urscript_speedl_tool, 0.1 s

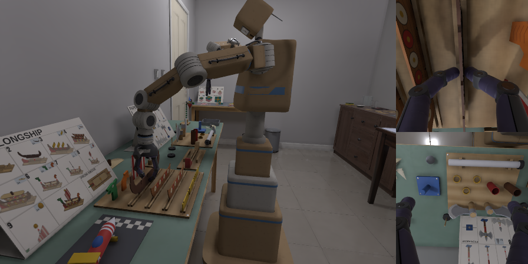R 75 109 1528, 0 100 0, -18 0 -98, 126, tips 0 -74 146, 0 74 147. L -195 391 774, 0 100 -1, -99 0 17, 6, tips 0 11 146, 0 -11 147. Base. Camera 423, 0 25 97, 100 -2 0

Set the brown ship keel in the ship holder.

speedl(in_tool([0.000, 0.000, 0.000, 0.00, 0.00, 0.00]), a=5) # right
rq_move(0) # right
set_thumb([0.000, 0.000, 0.000]) # right
set_index([0.000, 0.000, 0.000]) # right
speedl(in_tool([0.000, 0.000, 0.000, 0.00, 0.00, 0.00]), a=5) # left
rq_move(255) # left
set_thumb([0.000, -0.018, 0.000]) # left
set_index([0.000, 0.019, 0.001]) # left
set_base([0.000, 0.000, 0.00])
